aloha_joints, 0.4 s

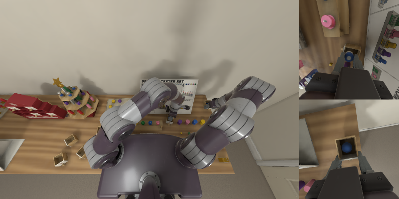R joints 47 36 34 81 31 22 -75, 404 -495 60, 26 0 -97, 1 -100 0, 52. L joints -52 43 22 80 6 40 124, 314 -161 76, -11 3 -99, 97 -22 -11, 28. Torso joints 724. Base. Head 0 57. Camera 12 -3 787, 54 0 -84, 0 -100 0
[-0.910, 0.744, 0.385, 1.404, 0.104, 0.696, 2.171, 0.30, 0.817, 0.637, 0.586, 1.412, 0.536, 0.376, -1.314, 0.55, 0.724, 0.000, 0.000, 0.000, -0.001, 0.994]

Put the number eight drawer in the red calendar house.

[-0.902, 0.789, 0.386, 1.373, 0.103, 0.685, 2.154, 0.00, 0.817, 0.636, 0.586, 1.412, 0.537, 0.376, -1.315, 0.44, 0.724, 0.000, 0.000, 0.000, -0.001, 0.994]
